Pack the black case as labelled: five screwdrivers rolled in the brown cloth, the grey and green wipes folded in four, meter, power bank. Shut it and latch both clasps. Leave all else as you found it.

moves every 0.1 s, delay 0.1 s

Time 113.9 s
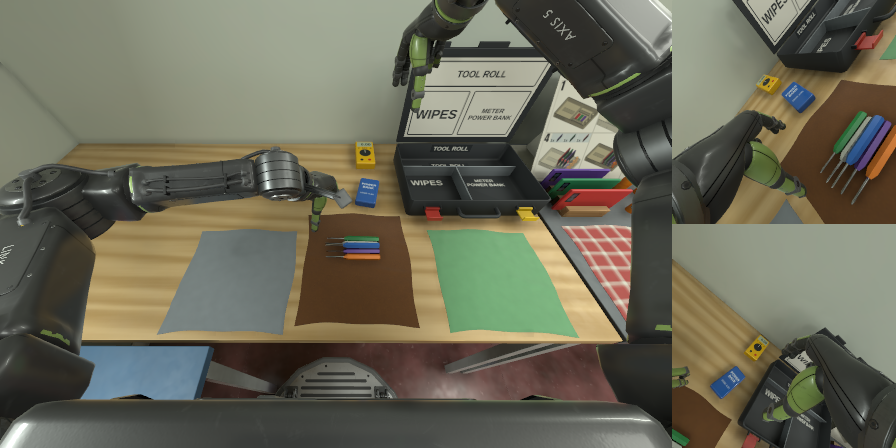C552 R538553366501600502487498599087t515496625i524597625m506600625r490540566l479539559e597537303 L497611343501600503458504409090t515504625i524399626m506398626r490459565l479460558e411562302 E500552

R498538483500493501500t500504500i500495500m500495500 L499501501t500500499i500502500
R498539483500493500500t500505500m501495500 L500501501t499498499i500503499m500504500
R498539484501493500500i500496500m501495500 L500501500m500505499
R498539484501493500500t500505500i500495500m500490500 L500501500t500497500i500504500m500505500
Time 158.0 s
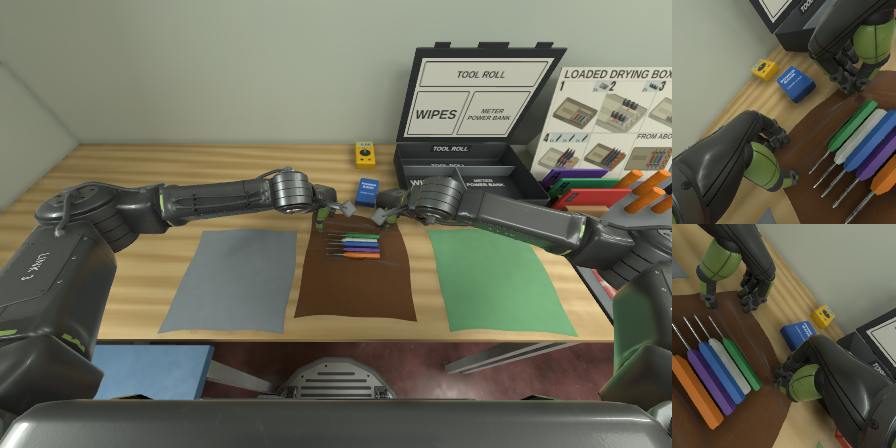C552 R535623344499600503462497593000t515538625i521548625m505546625r487547622l473549609e615574288 L498624347501600501466502406039t514484624i521431626m504430625r487432622l472425610e415570303 E500552

Li500506500m500505500r500506500l500505500
L499503499i500506500m500505500r500506500l501505500
Li500506500m500505500r500506500l501506500
Li500506500m500505500r500506499l500506500
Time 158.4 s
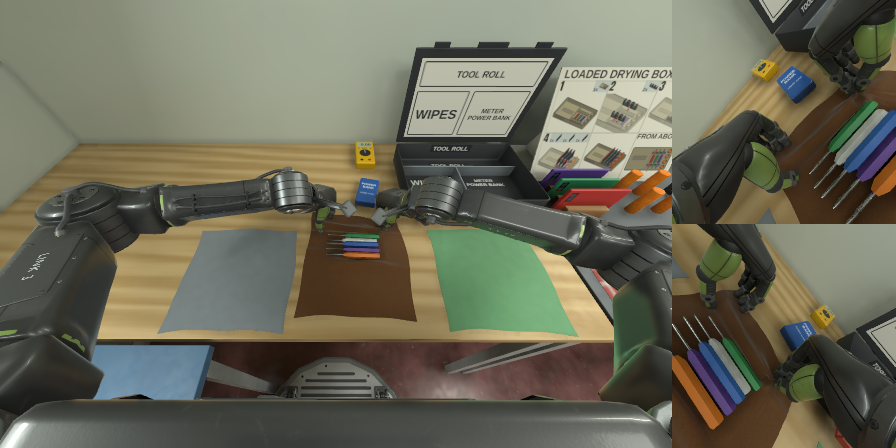C552 R535623344499600503462497593000t515538625i521548625m505546625r487547622l473549609e615574288 L498624348501600502466502406033t514485624i521437626m504436625r487440622l472431610e415570303 E500552

Li500506500m500505500r500506499l500506500
Li500506500m500505500r500506500l500506500
Li500506499m500505500r501505500l500506500
Li500507499m500505500r501505500l500506500
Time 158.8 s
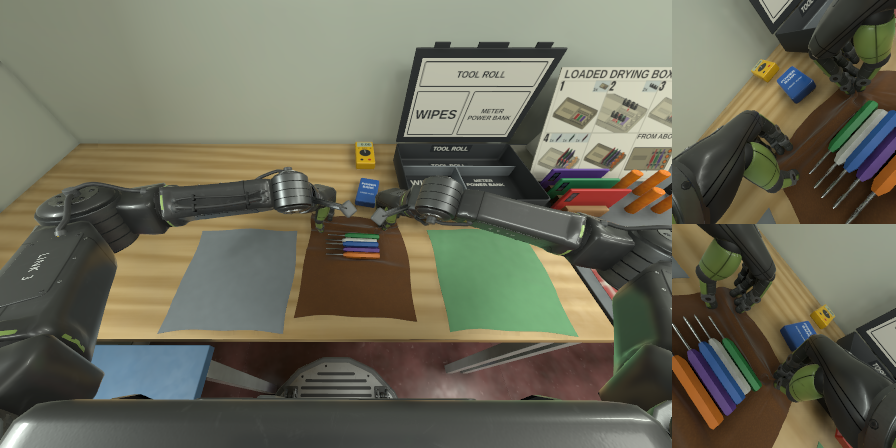C552 R535623344499600503462497593000t515538625i521548625m505546625r487547622l473549609e615574288 L498624348501600502466502406027t514485624i521444626m504442625r487447622l472439610e415570303 E500552

Li500506499m500505500r500504500l500506500
Lm500505500r500503500l500506500
Li500503499m500505500l500506500
Lm500505500l501505499
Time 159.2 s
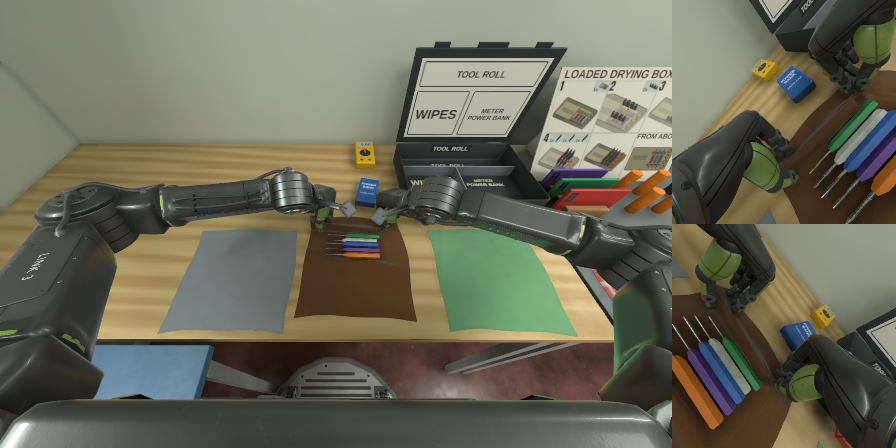C552 R535623344499600503462497593000t515538625i521548625m505546625r487547622l473549609e615574288 L498624348501600502466502406020t514485624i521451625m504448625r487452622l472446610e415570303 E500552

Lt502483498i499504498m500502499
Lt503467493i498512495m501505497
Lt505454483i497519490m501508494
Lt505462483i497518490m501510495
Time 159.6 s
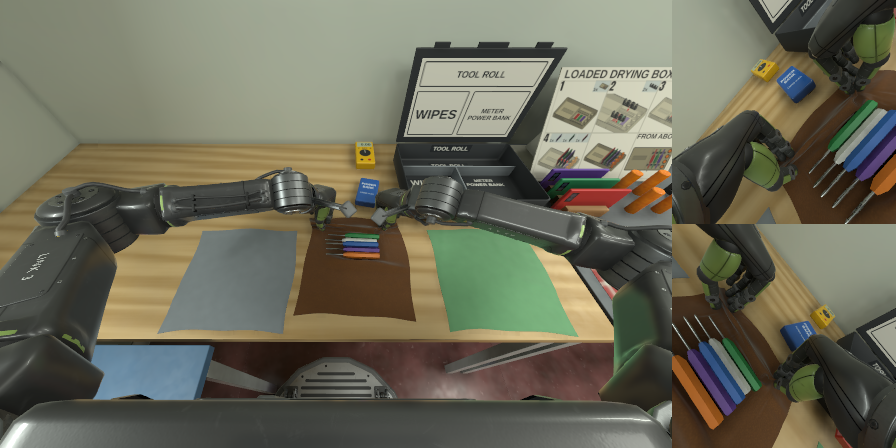C552 R535623344499600503462497593000t515538625i521548625m505546625r487547622l473549609e615574288 L498624347501600502466502406002t515472623i521457623m504453624r488453622l473451609e415570303 E500552

Lt505464483m501508496
Lm501507497
Lt506464483i497519489
hold
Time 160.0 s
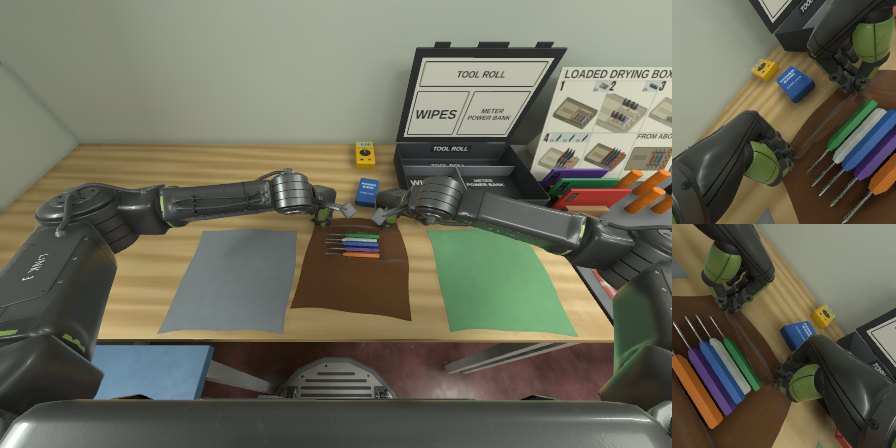C552 R535623344499600503462497593000t515538625i521548625m505546625r487547622l473549609e615574288 L498624347501600502466502406000t514466623i521455624m505457623r488453622l473451609e415571303 E500552

Lt506464482
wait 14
R500498498 L499496498
R500493497 L499491496e498492501
R500488496 L499487495
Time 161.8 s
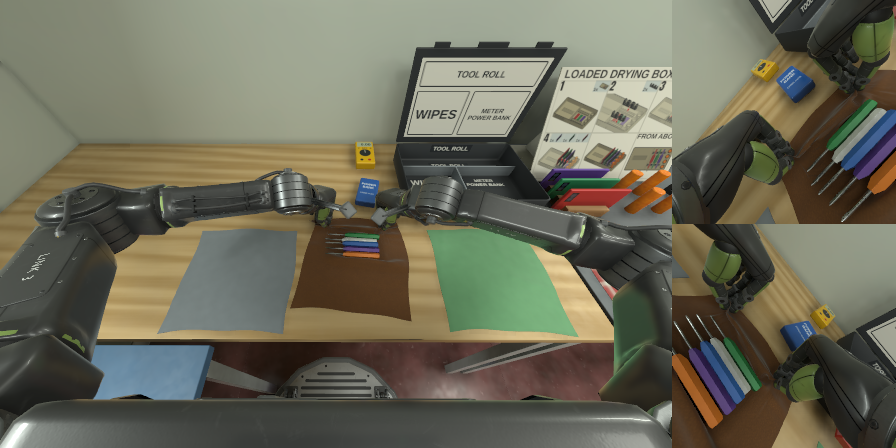C552 R535623344499600502462497593000t515538625i521548625m505546625r487547622l473549609e615574288 L498624347501600502466502406000t514465623i521454624m505456623r488453622l473451609e414570303 E500552

R500485494 L499486492
R500486493 L500487491
R499488493 L500489491500500501500
R499490492 L499490490
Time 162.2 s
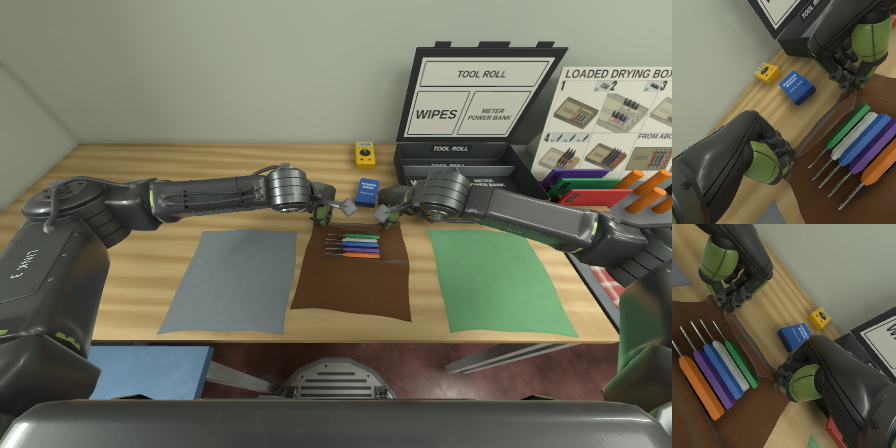C552 R535618341499600503462497593000t515538625i521548625m505546625r487547622l473549609e616572287 L498619344501600502466502406000t514465623i521454624m505456623r488453622l473451609e413567303 E500552

R499491492 L500491489
R499491491 L499492489
R500492490 L499492488
R500494488 L499494487
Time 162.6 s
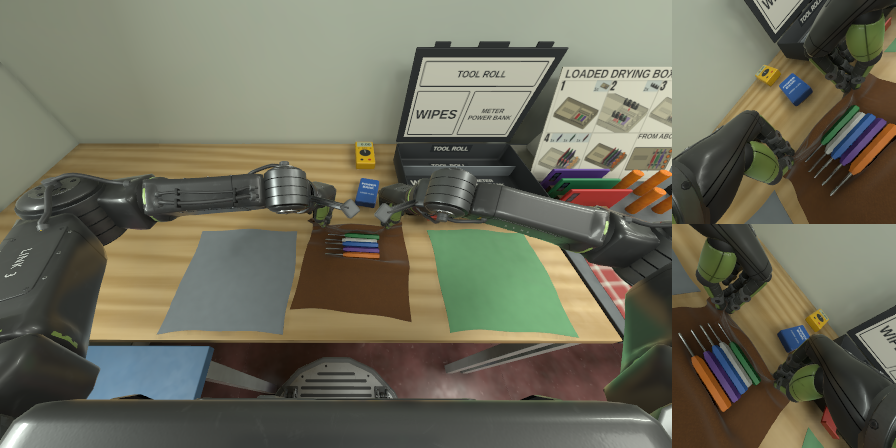C552 R535614338499600503462497593000t515538625i521548625m505546625r487547622l473549609e617570287 L498615340501600502466502406000t514465623i521454624m505456623r488453622l473451609e413566302 E500552

R499495488 L500496487
R499496488 L500497487
R499497490 L500497488
R500498494 L499498493
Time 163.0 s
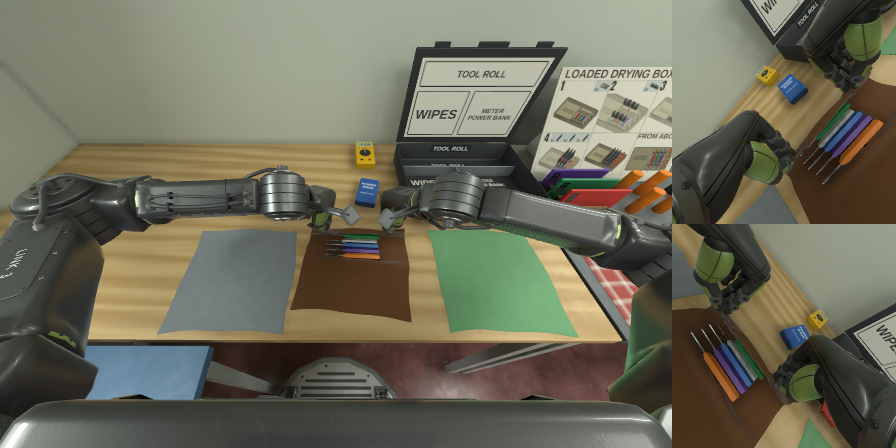C552 R535612333499600503462497593000t515538625i521548625m505546625r487547622l473549609e618570286 L498613334501600502466502406000t514465623i521454624m505456623r488453622l473451609e412565302 E500552

R500499497
hold
hold
R499498495 L500499495
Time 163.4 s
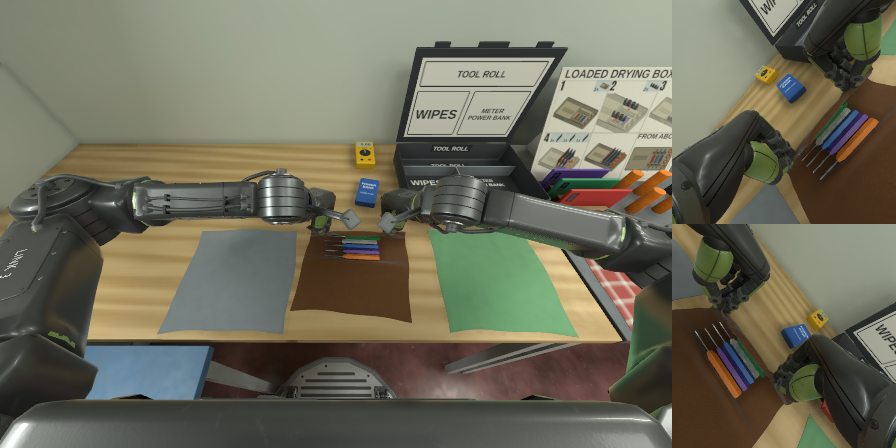C552 R535612332499600503462497593000t515538625i521548625m505546625r487547622l473549609e619570285 L498613333501600502466502406000t514465623i521454624m505456623r488453622l473451609e412565302 E500552

R499498491 L500498491
R500498490 L500497489
R500498489 L500497489
R499498489 L499498490e499498500
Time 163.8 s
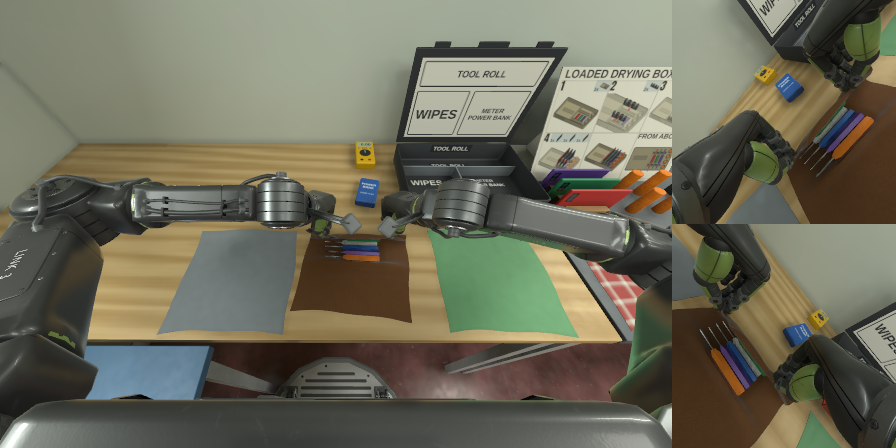C552 R535612329499600503462497593000t515538625i521548625m505546625r487547622l473549609e619570285 L498613330501600502466502406000t514465623i521454624m505456623r488453622l473451609e412566302 E500552

R499498490 L499499490e499498500
R499499490 L499500489e500499500
R499500489 L500501489
R500501489 L500501490
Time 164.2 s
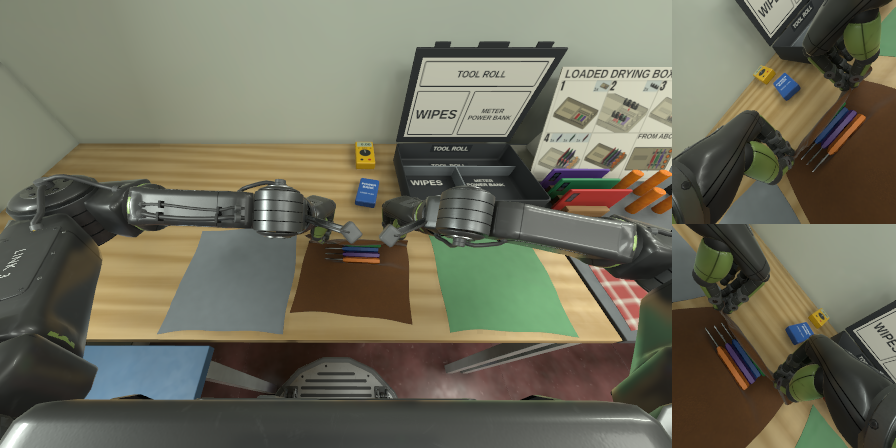C552 R535611325499600503462497593000t515538625i521548625m505546625r487547622l473549609e620570284 L498613326501600502466502406000t514465623i521454624m505456623r488453622l473451609e412565302 E500552

R500502490 L500501490
R500502491 L500501490
R499501491 L499501491
R499500494 L499500494
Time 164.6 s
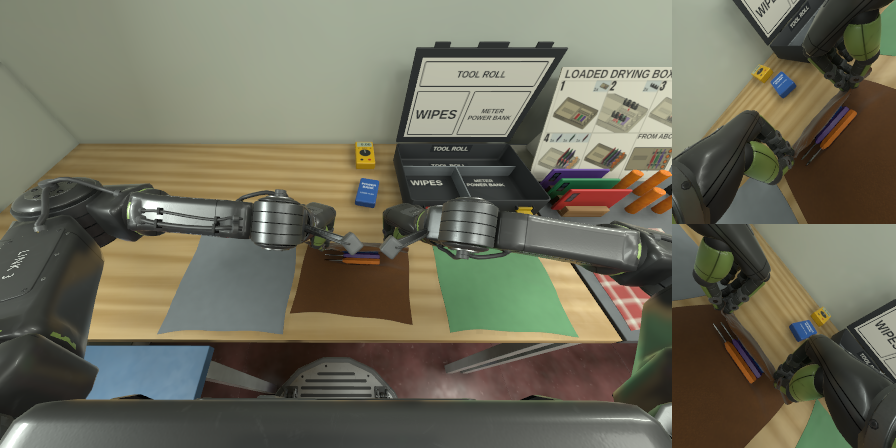C552 R535612321499600503462497593000t515538625i521548625m505546625r487547622l473549609e621570283 L498613322501600502466502406000t514465623i521454624m505456623r488453622l473451609e412566302 E500552

hold
hold
hold
hold
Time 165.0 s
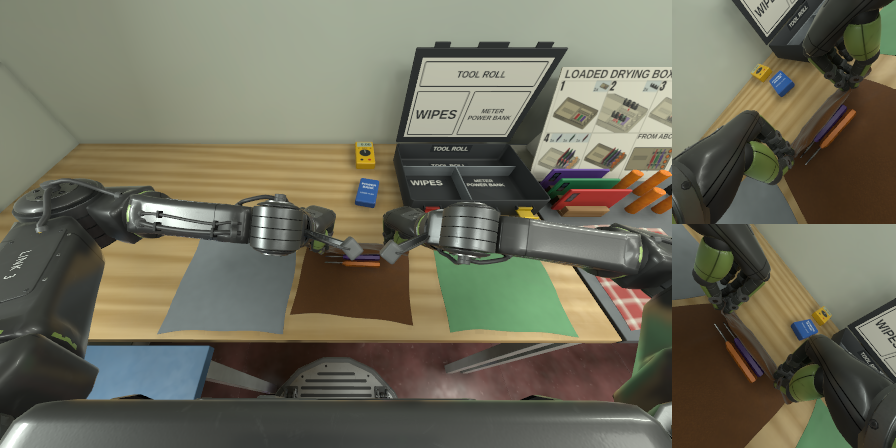C552 R535613319499600503462497593000t515538625i521548625m505546625r487547622l473549609e621571282 L498614320501600502466502406000t514465623i521454624m505456623r488453622l473451609e412567302 E500552

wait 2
R499499501 L499499501 B499500500
R499499502 L499500502 B497499500
R499499503 L499499503 B495499500
R499498504 L499499504 B494499500
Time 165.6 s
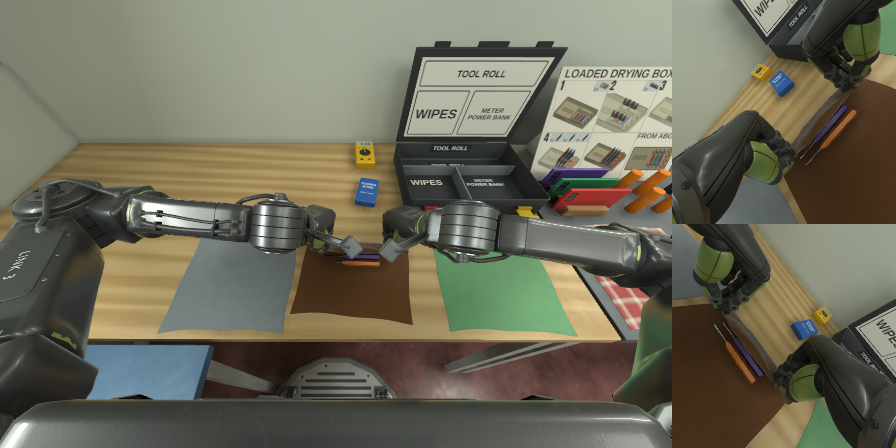C552 R535613320499600503462497593000t515538625i521548625m505546625r487547622l473549609e621571282 L498614321501600502466502406000t514465623i521454624m505456623r488453622l473451609e412566302 E500552

R498498506 L498499506 B493499500
R498499508 L497499508 B492498500
R498499509 L497499509 B491498500
R498499509 L498499510 B489498500
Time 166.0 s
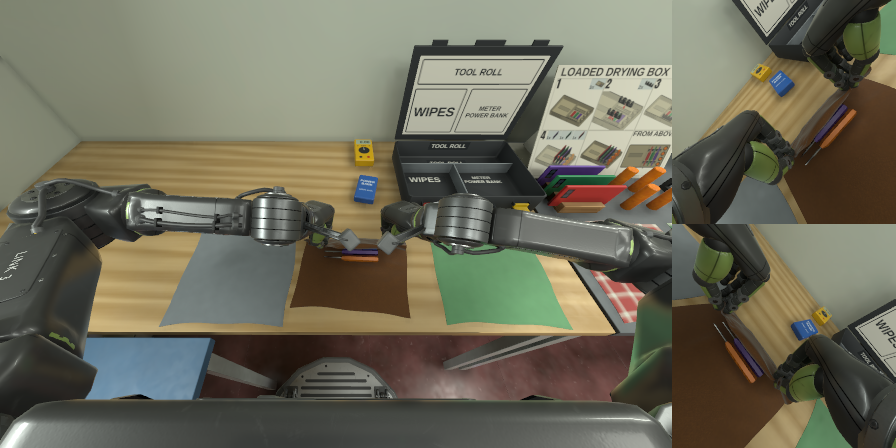C552 R534613324499600503462497593000t515538625i521548625m505546625r487547622l473549609e620571284 L497614325501600502466502406000t514465623i521454624m505456623r488453622l473451609e411566302 E500552

R497499510 L497498510 B488497500
R497499511 L497498511 B487497501
R497499513 L497499512 B487497501
R497499514 L497499514 B486497500
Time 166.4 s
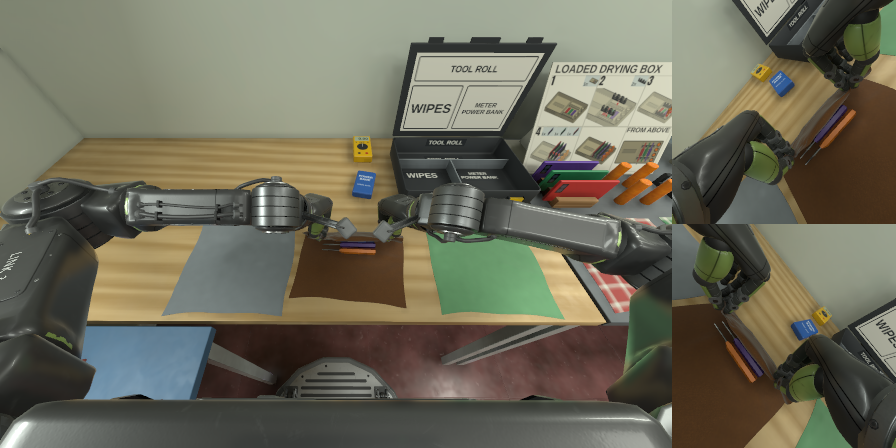C552 R533613329499600503462497593000t515538625i521548625m505546625r487547622l473549609e618571286 L496614330500600502466502406000t514465623i521454624m505456623r488453622l473451609e410566302 E500552

R496499514 L497499514 B485497500
R497499514 L497499514e498496500 B484497500
R497499514 L496498514e498495500 B484497500
R497499514 L496499515e499497500 B484496500
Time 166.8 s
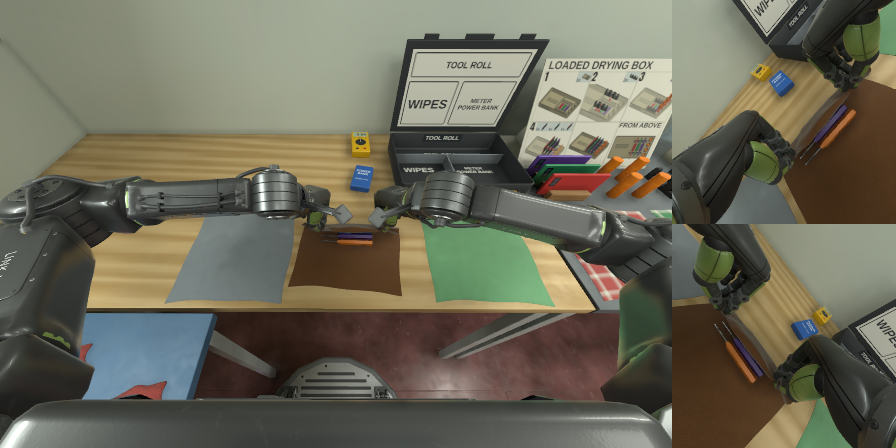C552 R532613335499600502462497592000t515538625i521548625m505546625r487547622l473549609e615571289 L494614336500600502466502406000t514465623i521454624m505456623r488453622l473451609e409565302 E500552

R496499515 L496500515 B484496501
R496499515 L497499515 B484497501
R497499514 L497498515 B485497500
R497498514 L497498514 B485497500
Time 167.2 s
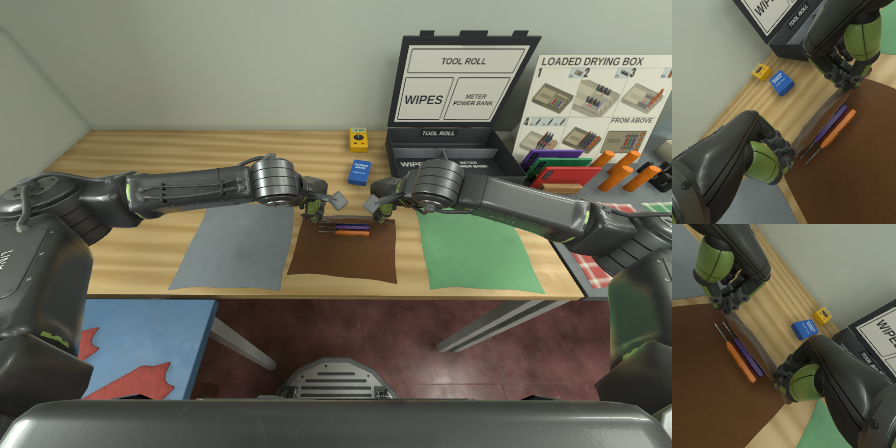C552 R530613342499600502462497593000t515538625i521548625m505546625r487547622l473549609e612571292 L493614343500600502466502406000t514465623i521454624m505456623r488453622l473451609e409564302 E500552

R497499514 L497499513 B485497500
R497499513 L497499513 B485497500
R497498512 L497499512501500499500 B486497500
R498499511 L497499511 B487497501
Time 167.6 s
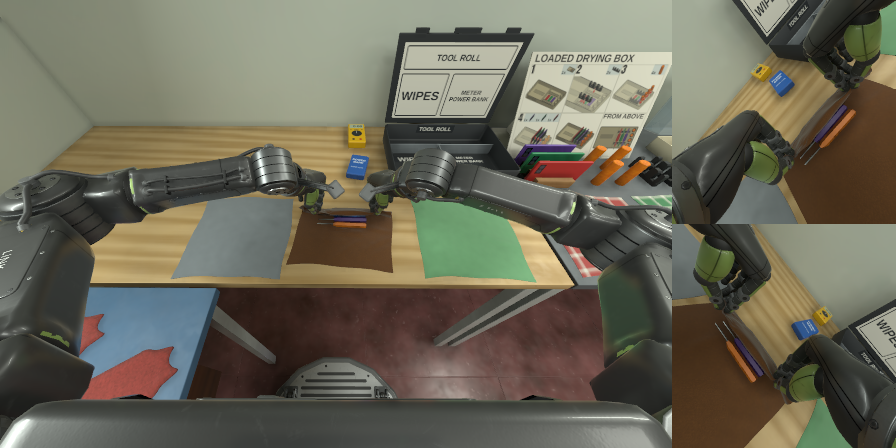C552 R529613349499600502462497593000t515538625i521548625m505546625r487547622l473549609e610571295 L492614350500600502466502406000t514465623i521454624m505456623r488453622l473451609e410564302 E500552

R497499511 L497499511 B489497501
R497499510 L498499510 B490498500
R498499509 L498499509 B490498500
R498499507 L498499507 B491498500
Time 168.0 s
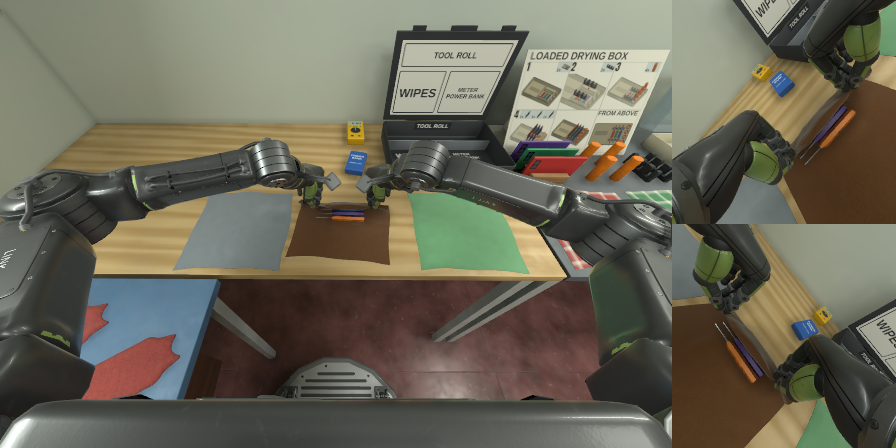C552 R528613354499600502462497593000t515538625i521548625m505546625r487547622l473549609e607570296 L491614355501600502466502406000t514465623i521454624m505456623r488453622l473451609e410564302 E500552

R498498505 L498498505 B493498500
R499499504 L499498505 B495499500
R500500504 L499499504 B496499500
B497500500
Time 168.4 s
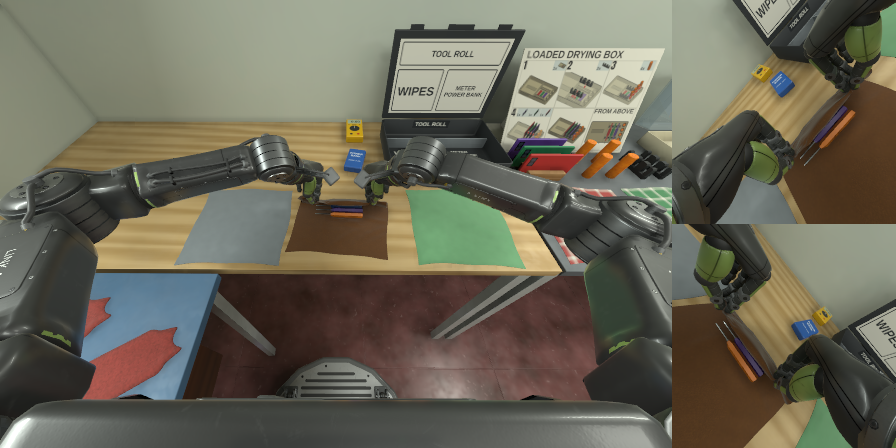C552 R527612357499600503462497593000t515538625i521548625m505546625r487547622l473549609e605570297 L490614358501600502466502406000t514465623i521454624m505456623r488453622l473451609e411564302 E500552

R499498500 L499499500
R499498499
hold
hold
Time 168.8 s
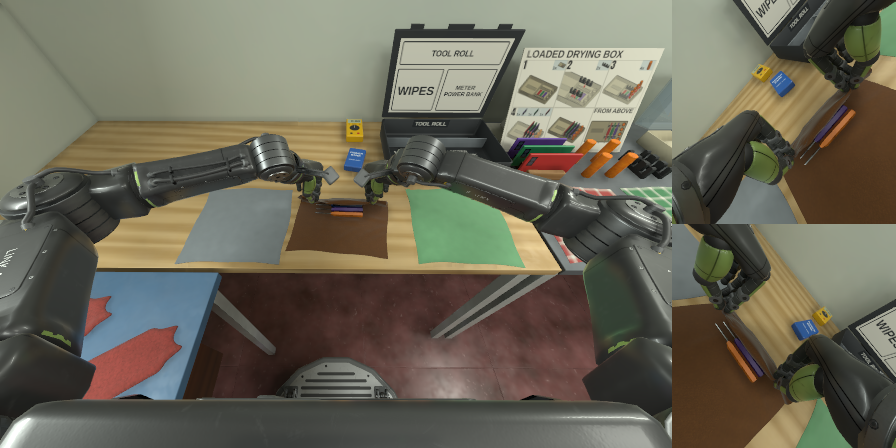C552 R527612357499600503462497593000t515538625i521548625m505546625r487547622l473549609e605570297 L490614358501600502466503406000t514465623i521454624m505456623r488453622l473451609e411564302 E500552

hold
hold
R500500495 L500500495
R500502491 L500502491
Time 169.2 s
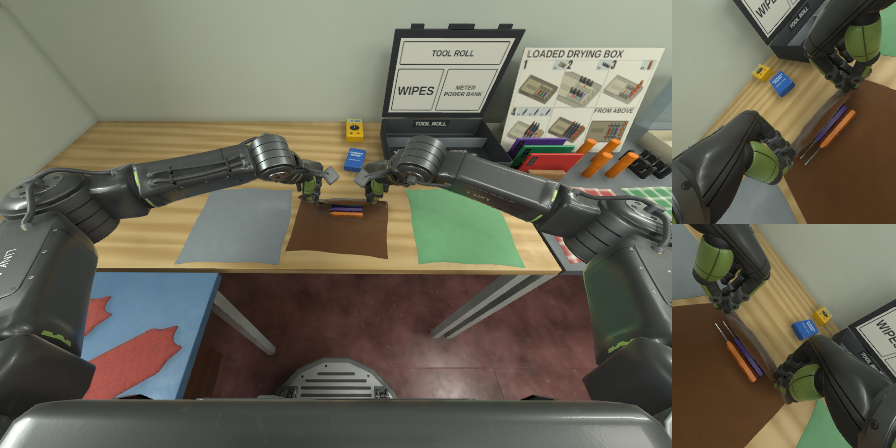C552 R527613357499600503462497593000t515538625i521548625m505546625r487547622l473549609e605570297 L490614358501600502466503406000t514465623i521454624m505456623r488453622l473451609e411564302 E500552

R500503489 L500503489
R500503490 L499503490
R500503490 L499504490
R500504491 L500504491
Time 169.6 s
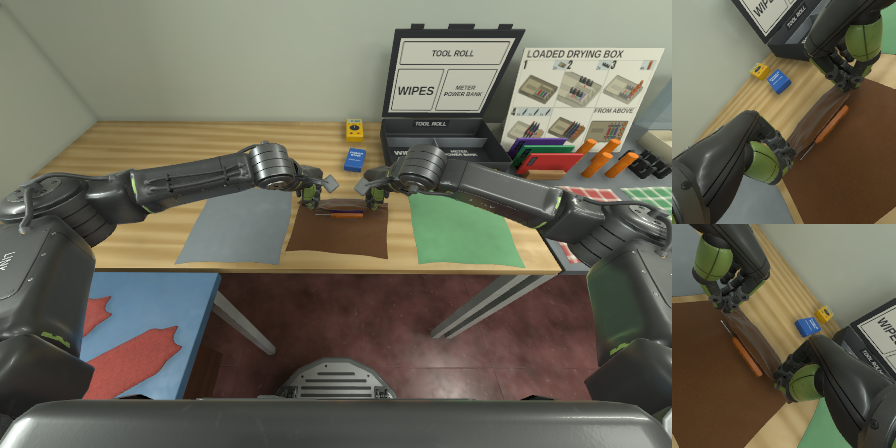C552 R527614353499600503462497593000t515538625i521548625m505546625r487547622l473549609e607571296 L490615354501600502466503406000t514465623i521454624m505456623r488453622l473451609e409565301 E500552

R500506492 L500505492
R500507492 L500506492
R500506492 L500507492
R500505494 L500506494
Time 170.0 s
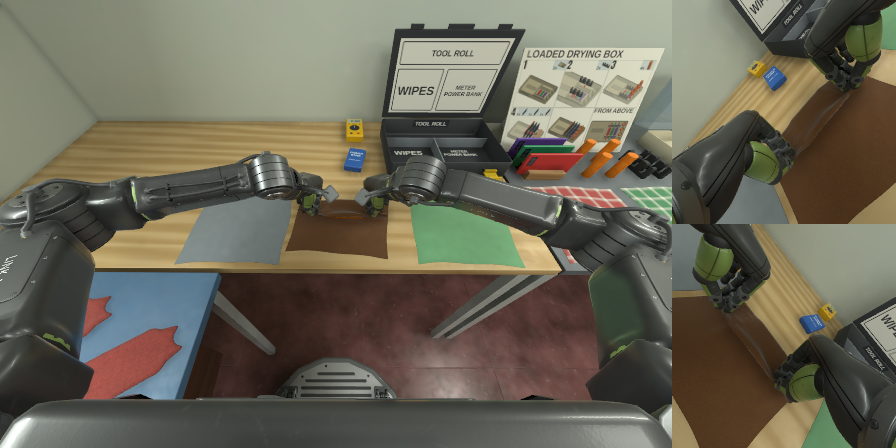C552 R527617349499600503462497593000t515538625i521548625m505546625r487547622l473549609e608573295 L490618350501600502466502406000t514465623i521454624m505456623r488453622l473451609e409567300 E500552

R500503496 L500503496
hold
hold
hold
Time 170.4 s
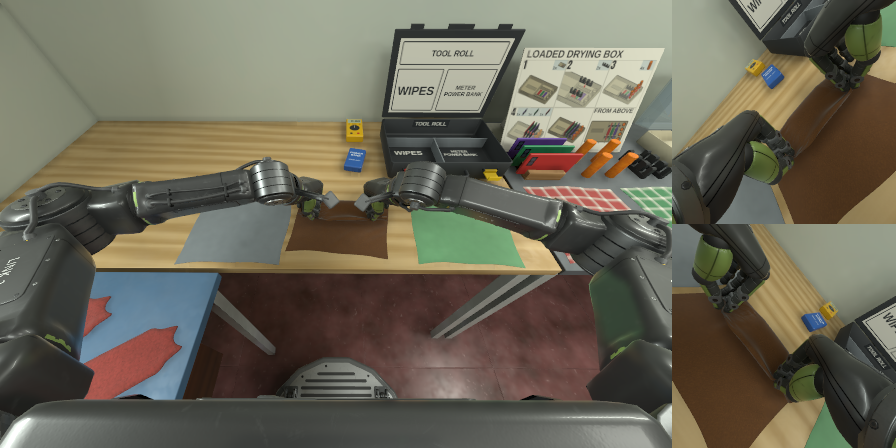C552 R527619348499600503462497593000t515538625i521548625m505546625r487547622l473549609e608574294 L490620349501600502466502406000t514465623i521454624m505456623r488453622l473451609e408568299 E500552

hold
R499502499 L500502499
R500505498t506541478 L500505498t505466483
R501504497t504532484i498485492m500495496r500503500l499503500 L499504497t504472489i498514493m500503498r500497500l499497501
R501501496t502515495i499498498m500503499r500507500l498507501 L498501496t502487497i500497500m499493500r500492500l498492501
R501499495t500496499i500513501m500511499r500514500l499511500 L498499496t501502501i500486501m499488501r500483502l501490500
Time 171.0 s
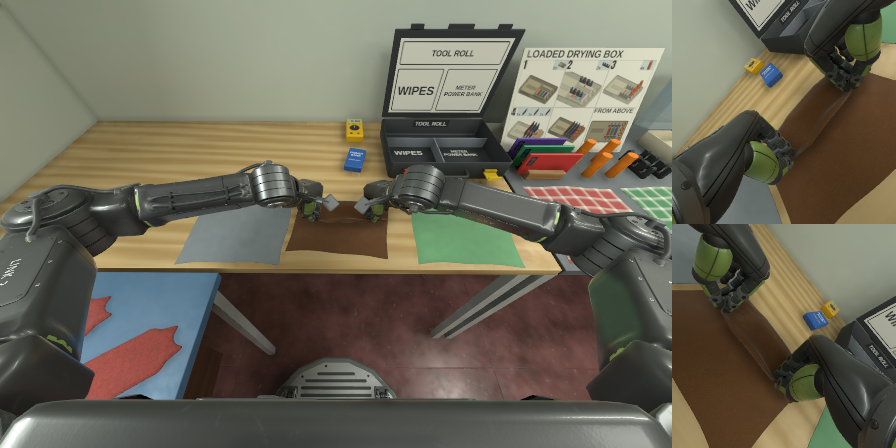C552 R528620348499600503462497593000t515538625i521548625m504546625r487547622l473550609e609574293 L490621349501600502466502406000t514465623i521453624m505455624r488453622l473451609e408569299 E500552

R501499496t501497500i500508500m500510501r500508500l501508500 L499499496t501502501i500489500m499487501r500492500l501491500
R501499497t501486500i500516499m500517500r500512500l501510500 L499499496t500512502i499483499m500482501r500489500l500489500
R501499496t500493501i500507500m500509501r500504500l501506500 L499499496t500507501i500492500m500491501r500496499l500493500
R501499496t500490500i500509500m500510500r500509500l500510500 L499499496t500509501i500491501m500491501r500491500l500492500
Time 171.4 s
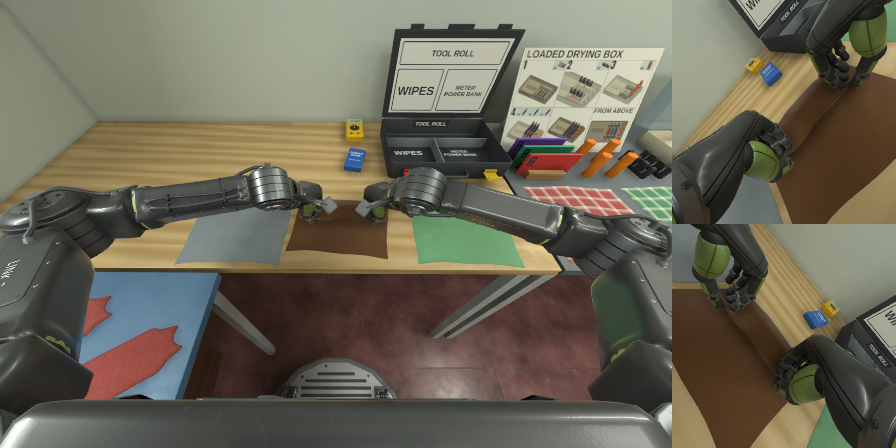C552 R528620347499600503462497593009t515535624i521559625m504559625r487559622l472561610e609575293 L489622347501600502466503406011t515466624i521440625m504440625r488440622l473439609e407569298 E500552

R501499497 L499499497t500505500i500497501l500494500
Rt500496500 Lm500497500l500495500
hold
hold
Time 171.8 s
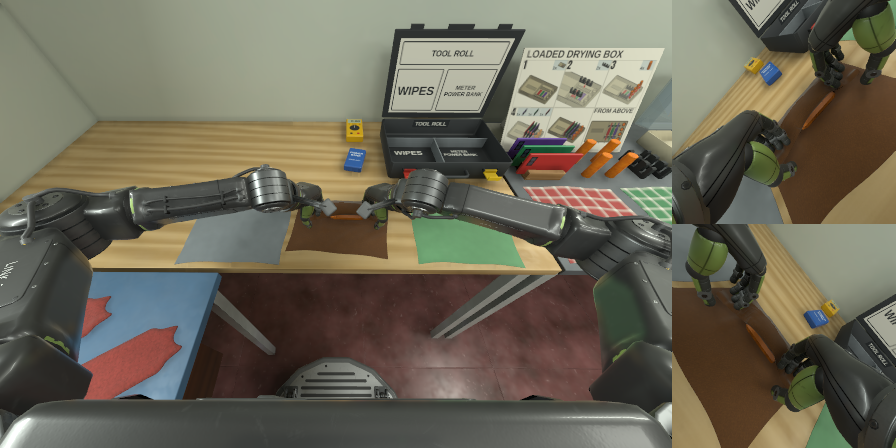C552 R528620346499600503462497593027t515526624i521568625m504568625r487568622l472570610e610575292 L489622347501600502466503406027t515474624i521432626m504432626r488431622l472430609e407569298 E500552

hold
hold
R500491494t500497500i500503500m500503500r500503500l500503500 L499491494t500503500i500497500m500497500r500497500l500497500
R500484489t500494500i500505500m500505500r500506500l500506500 L497484489t500506500i500494500m500495500r500495500l500494500
R500483486t500495500i500505500 L496483487t500505500m500495500l500495500
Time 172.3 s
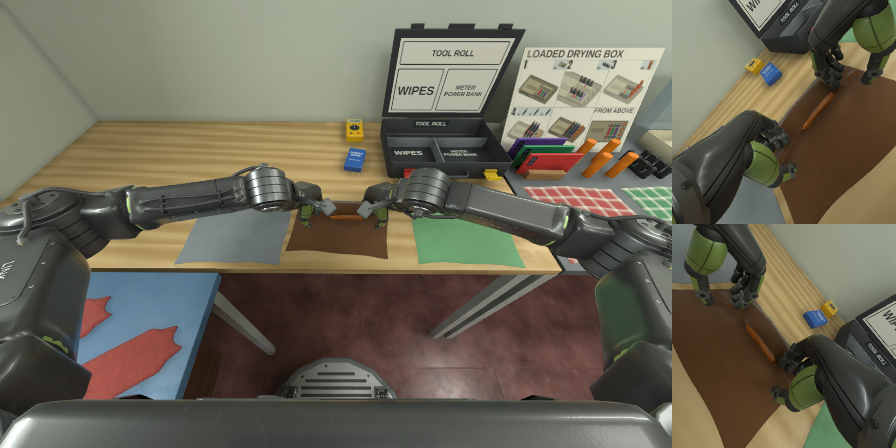C552 R529618344499600503462497593031t515524624i521570625m504570625r487570622l472572610e610574292 L489619345501600502466503406030t515476624i521431626m504430625r488430622l472428609e406569298 E500552

R499485484t500495500i500505500m500505500r500506500l500506500 L496485486t500505500i500495500m500495500r500495500l500495500e494490498
R499487483 L496487485i500497500
R500488482t500496500i500503500m500504500r500503500l500503500 L496489485t500504500i500497500m500497500r500496500l500497500
R499490485i500502500m500502500 L496491487m500498500
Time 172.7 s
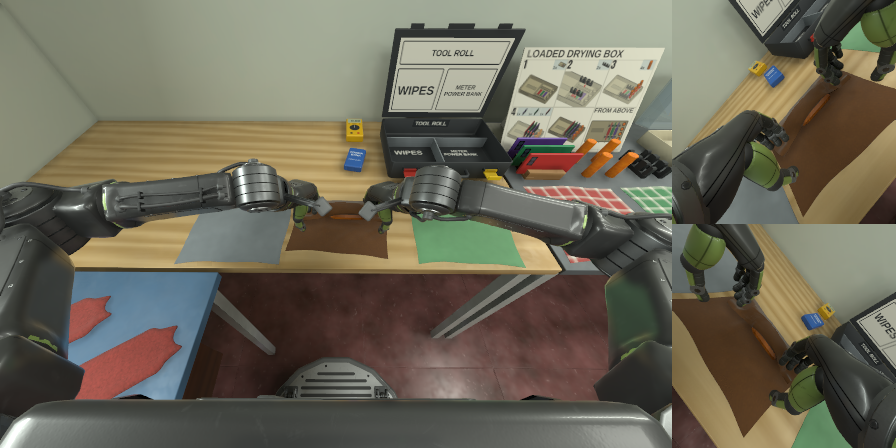C552 R529612337499600503462497593042t515519624i521575625m504576625r487577622l472579610e612571292 L487613339501600502466503406042t515481624i521425626m504424625r488424622l472422609e403565296 E500552

R499493488 L497493490
L498496494i500499500
R500498498
hold
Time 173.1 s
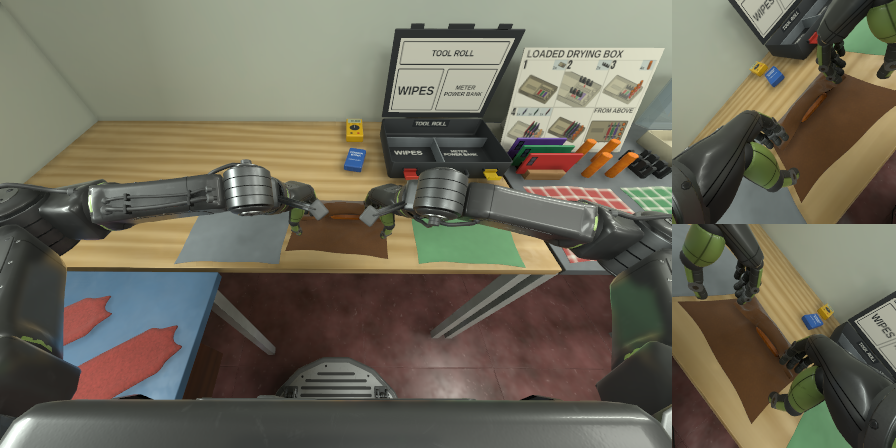C552 R528610333499600503462497593046t515516624i521577625m504577625r487577622l472579610e613570291 L486611336501600502466503406046t515484624i521423626m504423625r488422622l472421609e401563295 E500552

hold
R502502509496501499500 L498502508496500501500
R504505519493501497500 L496504516493500503500
R505506523491501497500 L495505519492500503500
R506506523491502497500 L495506519491500503500
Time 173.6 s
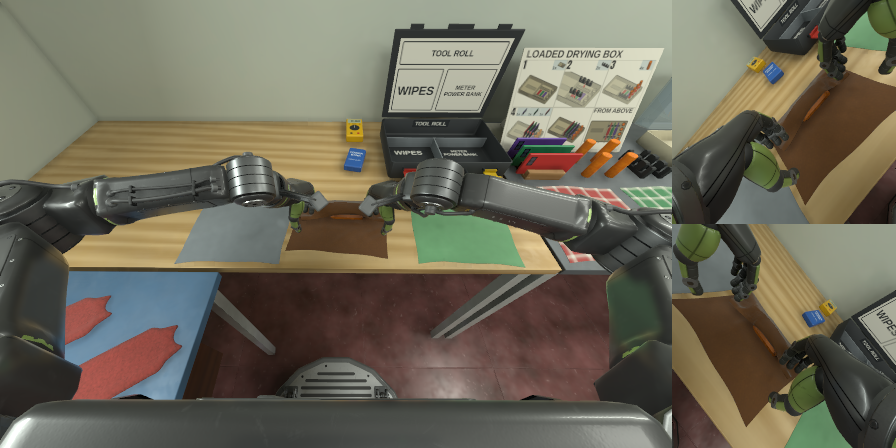C552 R529611338501600497463503593046t515516624i521577625m504577625r487577622l472579610e611570293 L485612340499600497466497406046t515484624i521423626m504423625r488422622l472421609e403563297 E500552

R505505522492502497500 L495506518491501503500
R505506520492501497500 L495506516492500503500
R504511515494501498500 L497510512495500503500
R503514509497501498500 L498514508498500502500
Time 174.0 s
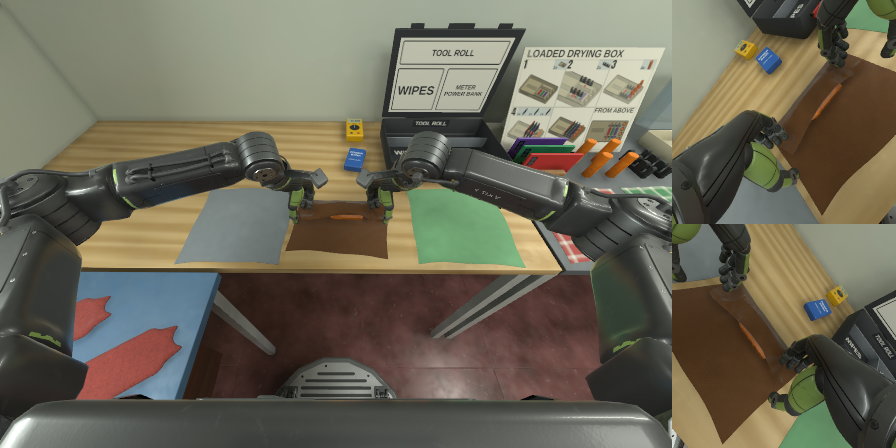C552 R532614347506598483466518592046t515516624i521577625m504577625r487577622l472579610e606568297 L482616347494598483466482408046t515484624i521423626m504423625r488422622l472421609e407562299 E500552

R502513503 L499513503499500500500e503504501
R500510500 L499509500e501502500
R499505499 L499505499
hold
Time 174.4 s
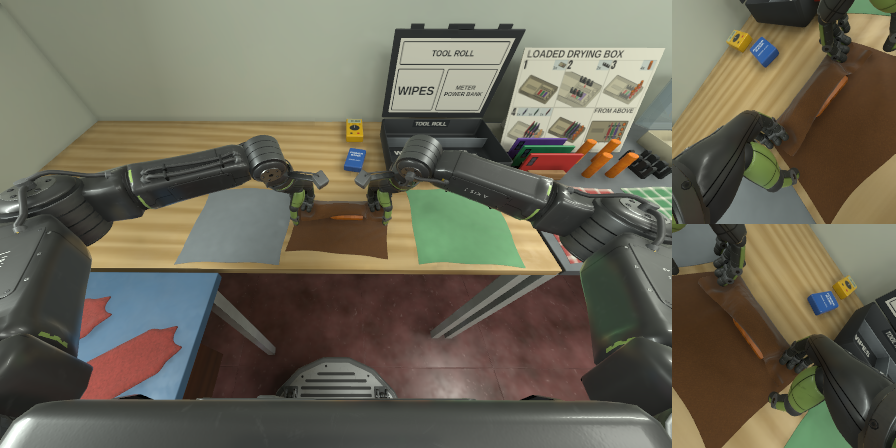C552 R533620350507598480467521592046t515516624i521577625m504577625r487577622l472579610e604571298 L482621349493598480466479408046t515484624i521423626m504423625r488422622l472421609e409564300 E500552

hold
hold
R500499496 L500499496
R500499493 L500499493
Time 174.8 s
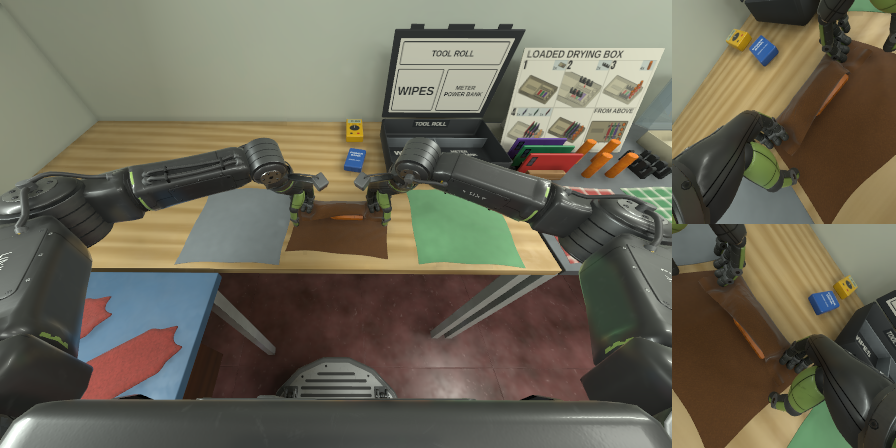C552 R532621350507598481467521592046t515516624i521577625m504577625r487577622l472579610e604571298 L482622349493598480466479408046t515484624i521423626m504423625r488422622l472421609e409564300 E500552

R501499492 L500499492
R501499492 L500499492
R500499492 L499499492
R500499492 L499499492
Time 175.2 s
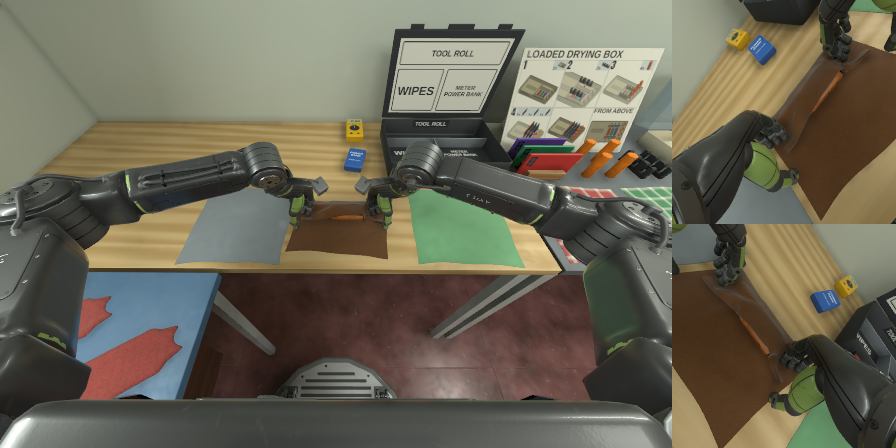C552 R533621346507598481467521592046t515516624i521577625m504577625r487577622l472579610e605571297 L482622346493598481466480408046t515484624i521423626m504423625r488422622l472421609e407565299 E500552

R500499492 L500499492
R500499493 L500499492
hold
R500499498
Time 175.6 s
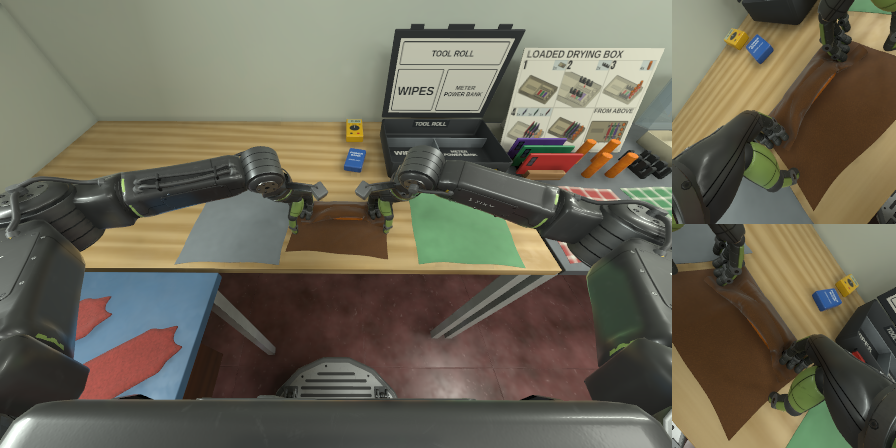C552 R533621344507598481467521592046t515516624i521577625m504577625r487577622l472579610e607571296 L481622343493598481466479408046t515484624i521423626m504423625r488422622l472421609e406565299 E500552

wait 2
L500499498
R500498495 L500499496
R500498492 L499499493
R500499491 L499499491
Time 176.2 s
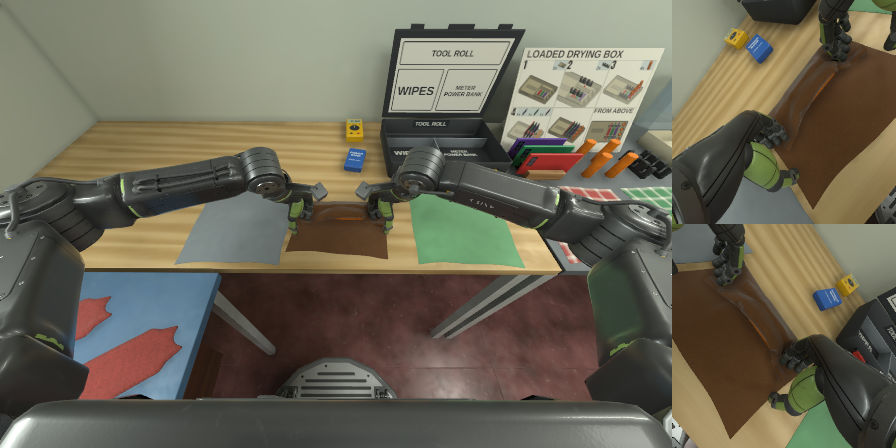C552 R533621343507598481467521592046t515516624i521577625m504577625r487577622l472579610e607571296 L481622342493598481466479408046t515484624i521423626m504423625r488422622l472421609e406565298 E500552

R500500491 L499499491
R501499491 L500499491
R501499491 L500499492
R500499491 L499499491
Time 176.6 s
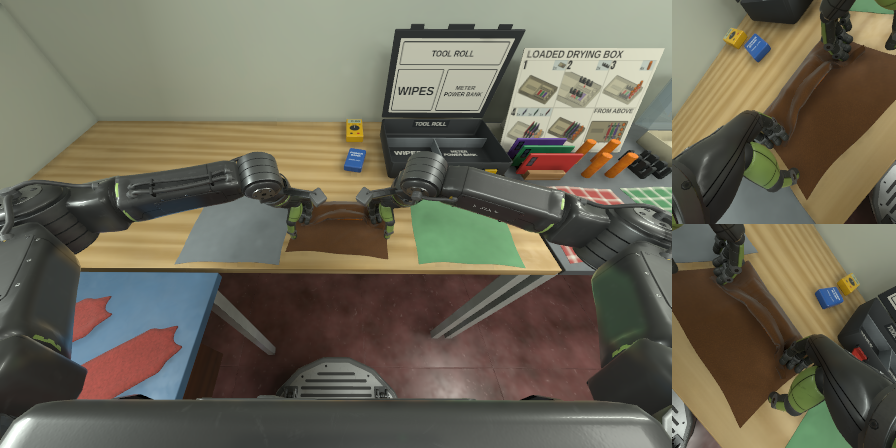C552 R533621339507598481467521592046t515516624i521577625m504577625r487577622l472579610e608571295 L481622339493598481466480408046t515484624i521423626m504423625r488422622l472421609e405565297 E500552

R500499491 L499499491
R500499491 L499499492
R500499492 L500499493
R500499495 L500499495
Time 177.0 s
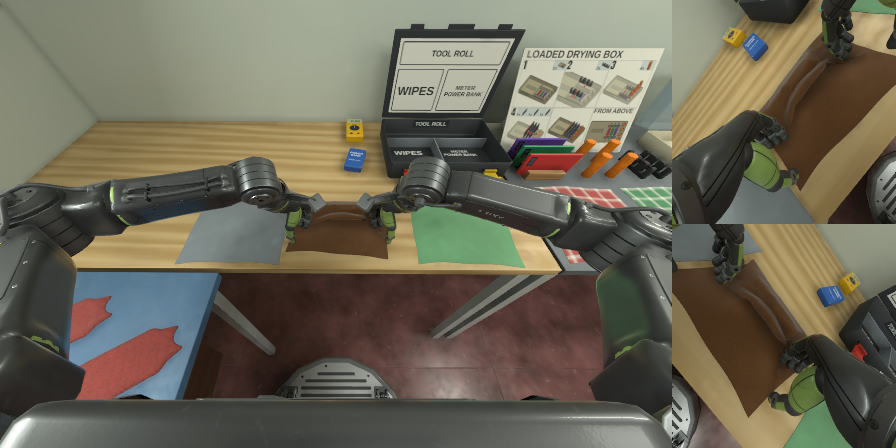C552 R533621336507598481467521592046t515516624i521577625m504577625r487577622l472579610e610571294 L481622336493598481466480408046t515484624i521423626m504423625r488422622l472421609e403565296 E500552

hold
hold
hold
R500492498500499500500 L500493497502506499500
R500485497500498500500 L500487496504512498500
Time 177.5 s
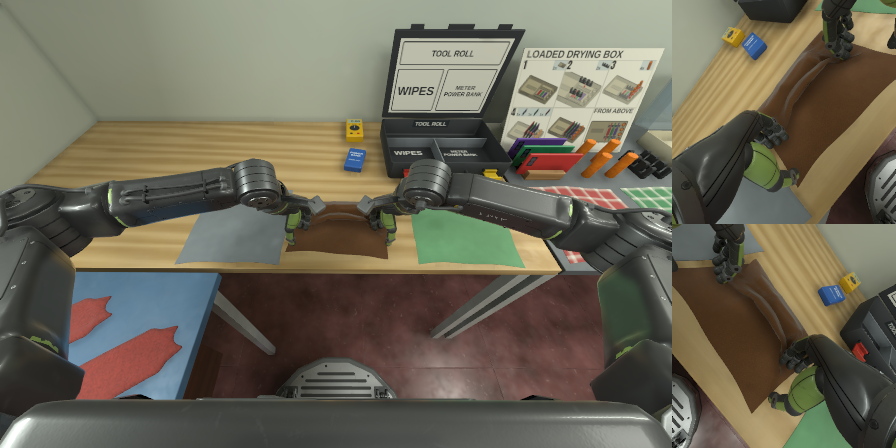C552 R533621335507598481467521592046t515516624i521577625m504577625r487577622l472579610e610571293 L481622335493598481466479408046t515484624i521423626m504423625r488422622l472421609e403565296 E500552

R502483496500498500500 L500486495505514498500e491493494
R504485497500498500500 L501489494505514498500e491493494
R505489498 L501494495503514498500
R505493498 L501497496502514497500
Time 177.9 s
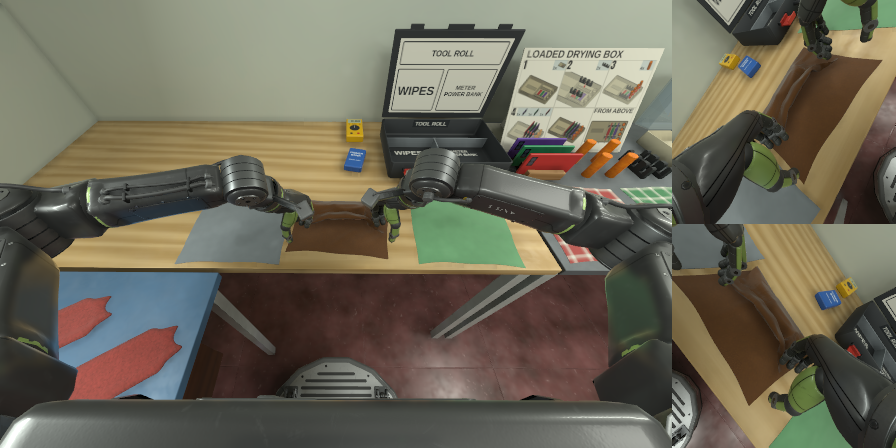C552 R534615334508598481464521591046t515516624i521577625m504577625r487577622l472579610e611568293 L481617333493599489448487415046t515484624i521423626m504423625r488422622l472421609e399563293 E500552

R506495498 L501498497501514497500
R507494498500501500500 L501498496501515498500
R507494499 L501498496502514498500
R507494499 L501498496502514497500
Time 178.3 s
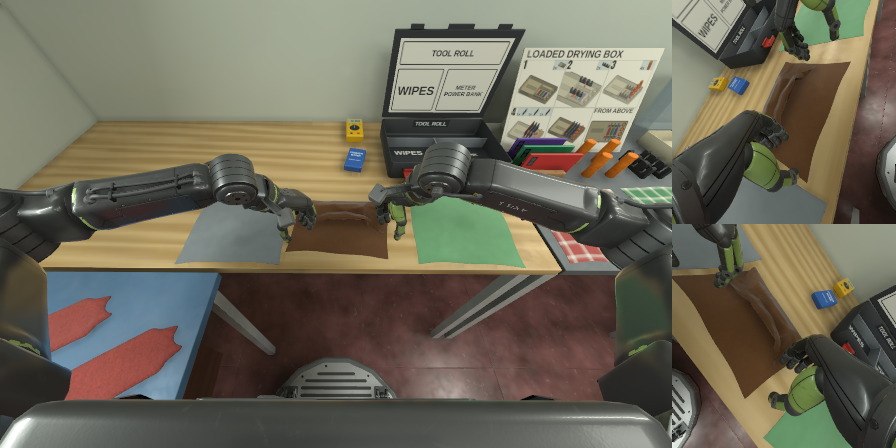C552 R537612333508598481464521591046t515516624i521577625m504577625r487577622l472579610e613567292 L482616332494600492430490429046t515484624i521423626m504423625r488422622l472421609e396562291 E500552

R507494498 L501498496502515497500
R507494498500501500500 L501499496502515498500
R508495498 L501499496501514498500
R508495498 L501499496501514498500
